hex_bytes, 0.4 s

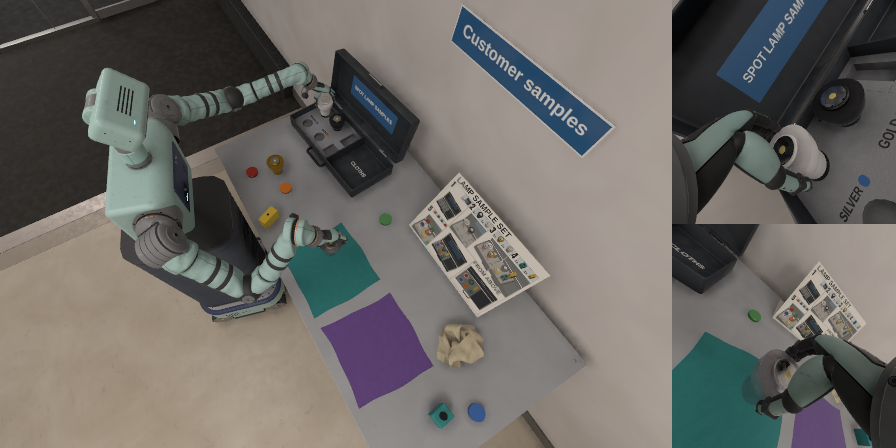R -36 1025 423, 0 100 0, 97 0 25, 63, tips 13 3 104, 18 78 105, 4 78 105. L -70 1105 1151, 0 100 1, -95 0 -30, 64, tips 13 -2 105, 18 -80 105, 3 -78 106. Base. Camera 1207, -1 90 44, 100 2 0

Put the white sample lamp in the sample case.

8008008008008008006978008008008008008008008008007F580088180080080061E800800800800800800800800800800800800
